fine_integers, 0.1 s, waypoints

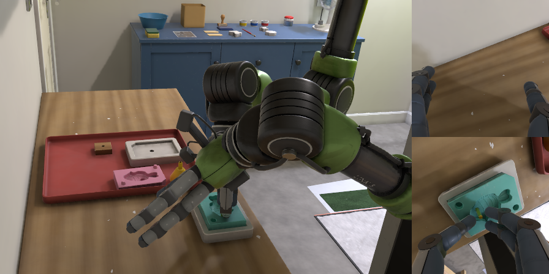R 410 3 52, -12 -19 -97, -30 -93 22, 12, tips 0 -15 145, 12 15 147, -12 14 147. L 569 161 167, 74 -9 -67, -34 -91 -25, 126, tips 0 75 145, 12 -74 147, -12 -74 147. Base. Camera 649 675 532, -24 -87 -43, -97 24 6
40981,322,5161,28959,-4665,-1337,1231,0,-1499,14508,1152,1515,14701,-1151,1370,14655,56929,16097,16711,-27145,6416,-12342,12610,0,7518,14543,1152,-7407,14654,-1151,-7407,14654,0,0,0

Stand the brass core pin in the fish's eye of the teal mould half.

40983,317,5307,29087,-4682,-1286,1470,0,-1708,14607,1152,1631,14703,-1151,1400,14686,56980,16071,16745,-27144,6418,-12337,12610,0,7520,14542,1151,-7410,14652,-1152,-7410,14652,27,75,4
